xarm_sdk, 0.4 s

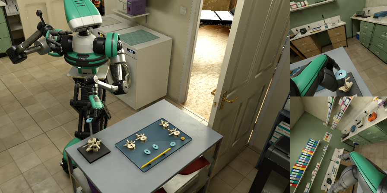R 512 45 701, 27 96 10, 94 -24 -24, 96, tips 15 -12 123, 21 106 124, 4 106 125, -13 107 122, -28 104 102. L 572 154 251, 30 -27 -92, -68 -73 -1, 17, tips 17 -25 124, 15 -68 125, 7 -45 64, -10 -43 56, -22 -42 51. Base. Camera 1694 485 1190, -83 -2 -56, -5 100 5
right.set_servo_cartesian([511.8, 45.1, 700.9, -68.0, -74.8, -37.2])
right.set_gripper_position(850)
right.move_thumb(14.9, -12.0, 123.1)
right.move_index(21.1, 105.6, 124.2)
right.move_middle(3.9, 106.3, 125.3)
right.move_ring(-12.5, 106.7, 121.6)
right.move_little(-28.1, 104.4, 102.2)
left.set_servo_cartesian([571.6, 153.8, 250.7, -179.5, -23.6, -43.3])
left.set_gripper_position(148)
left.move_thumb(16.9, -24.8, 124.3)
left.move_index(15.0, -67.8, 125.2)
left.move_middle(6.7, -45.1, 63.6)
left.move_ring(-9.9, -43.1, 55.9)
left.move_little(-21.7, -41.7, 51.1)
base.move(0.0, 0.0, 0.0)

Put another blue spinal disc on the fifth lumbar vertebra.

right.set_servo_cartesian([511.6, 45.3, 700.7, -68.0, -74.8, -37.2])
left.set_servo_cartesian([570.8, 154.1, 201.5, -179.5, -23.6, -43.3])
left.set_gripper_position(15)
left.move_thumb(16.0, -32.9, 122.3)
left.move_index(15.9, -58.0, 123.2)
left.move_middle(6.8, -44.8, 63.3)
left.move_ring(-10.2, -42.7, 56.0)
left.move_little(-21.2, -41.0, 51.8)
base.move(-0.1, 0.2, 0.0)
